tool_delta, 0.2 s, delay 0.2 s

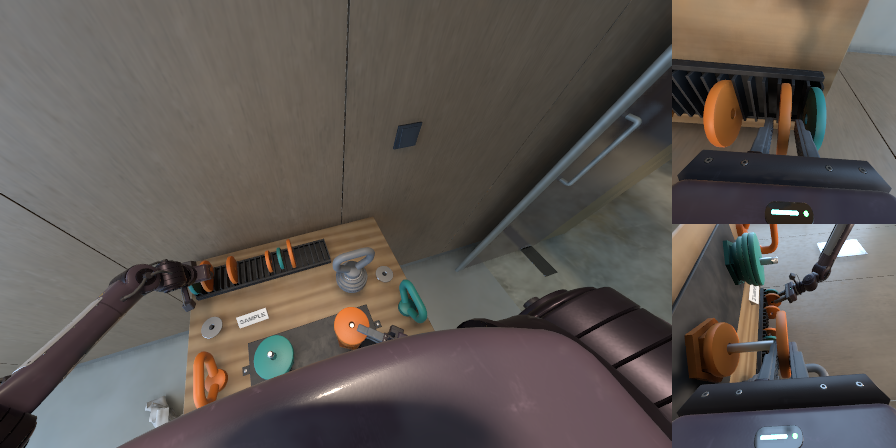R 74 705 148, -92 -1 38, 1 -100 0, 14. L -464 740 329, -13 90 41, -96 0 -30, 30. Base. Camera 822, 0 80 60, 100 0 0

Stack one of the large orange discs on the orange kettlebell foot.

R501472501500500500540 L500500500500500500470 B500500500
